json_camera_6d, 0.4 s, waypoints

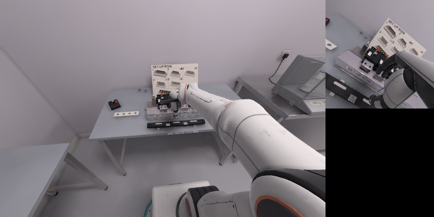R 71 10 744, -2 66 75, -10 -75 65, 68, tips 21 21 176, 34 110 178, 9 111 178, -14 57 93, -30 56 84. Base. Head -6 42. Camera 1457, 0 -74 -67
{"arm": {"position": [0.071, 0.010, 0.744], "rotation": [-0.995, 0.063, -0.081, -0.101, -0.750, 0.654], "gripper": 0.068, "thumb": [0.021, 0.021, 0.176], "index": [0.034, 0.110, 0.178], "middle": [0.009, 0.111, 0.178], "ring": [-0.014, 0.057, 0.093], "little": [-0.030, 0.056, 0.084]}, "base": [0.000, 0.000, 0.000], "head": [-0.104, 0.733]}

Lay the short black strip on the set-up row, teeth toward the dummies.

{"arm": {"position": [0.095, 0.069, 0.758], "rotation": [-0.995, 0.069, -0.077, -0.103, -0.671, 0.735], "gripper": 0.068, "thumb": [0.021, 0.022, 0.176], "index": [0.034, 0.111, 0.178], "middle": [0.008, 0.110, 0.178], "ring": [-0.014, 0.058, 0.093], "little": [-0.030, 0.055, 0.084]}, "base": [0.000, 0.000, 0.000], "head": [-0.104, 0.733]}
